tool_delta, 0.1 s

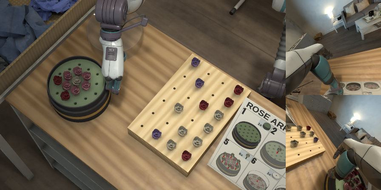R -116 1284 705, -1 100 0, -13 -1 -99, 29, tips 22 24 153, 22 92 155, 9 54 92. L 387 1146 290, 0 100 0, 30 0 95, 119, tips 21 13 152, 30 -130 154, 6 -130 154. Camera 1441, -2 89 45, 100 3 0

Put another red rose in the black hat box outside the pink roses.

R559502504500501503501t500500500i500500500m500500500 L500500500
